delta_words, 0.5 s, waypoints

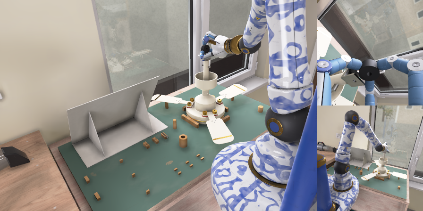R 180 357 1051, -51 30 81, 65 -48 59, 31, tips 0 -25 132, 20 10 132, -21 11 132. Base. Camera 733, -4 52 85, 100 8 0

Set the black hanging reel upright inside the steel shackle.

R right 2 down 7 near 3 tipaway 6 tipleft 4 close 15t500505498i496498498m506496497 B500500500
